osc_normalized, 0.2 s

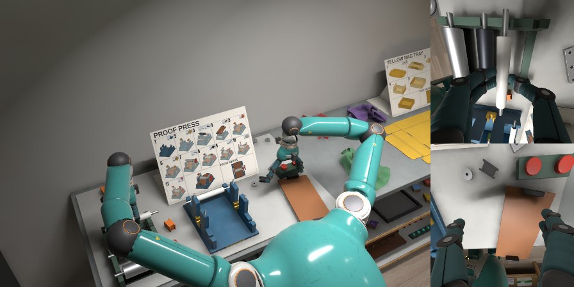R 418 -254 117, 1 0 -100, -14 -99 0, 126, tips 0 -75 146, 12 74 147, -12 74 146. L 528 348 137, -12 2 -99, 98 -14 -13, 16, tips 0 17 145, 12 -16 146, -12 -16 146. Base. Camera -364 603 1177, 65 -44 -63, -56 -83 0

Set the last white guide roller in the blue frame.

[0.000, 0.000, 0.000, 0.000, 0.000, 0.000, -1.00, 0.000, 0.000, 0.000, 0.000, 0.000, 0.000, 0.000, 0.000, 0.000, -0.126, -0.204, 0.179, -0.004, -0.030, -0.004, 0.98, 0.000, 0.000, 0.000, 0.000, 0.000, 0.000, 0.000, 0.000, 0.000, 0.000, 0.000, 0.000]
